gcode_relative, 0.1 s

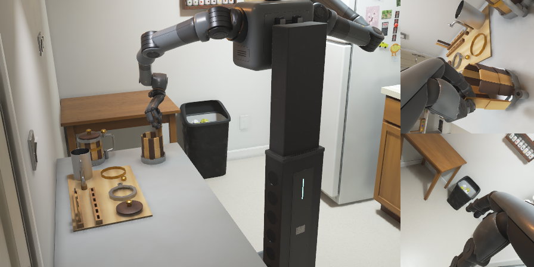R 374 -478 1342, 0 0 -100, 100 0 0, 96, tips 17 -13 122, 29 106 123, 6 107 125, -18 107 121. L 434 340 970, -39 -17 -90, 43 -90 -1, 0, tips 16 -39 123, 24 -55 124, 6 -55 125, -14 -43 57. Base. Camera -1296 1072 1603, 82 -45 -34, -49 -87 -3

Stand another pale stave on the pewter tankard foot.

T2 G91 G1 X-0.7 Y1.0 Z-0.4 A0.3 B0.4 C0.0 S0.0
